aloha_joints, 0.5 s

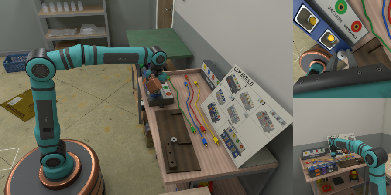R joints -24 5 94 0 81 129, 656 263 962, -1 0 -100, 96 -27 -1, 28. Camera 706 -725 1671, -8 79 -61, 99 10 0
[-0.413, 0.092, 1.633, 0.005, 1.417, 2.256, 0.25]

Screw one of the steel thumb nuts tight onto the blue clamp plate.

[-0.411, 0.090, 1.633, 0.006, 1.416, 2.923, 0.00]
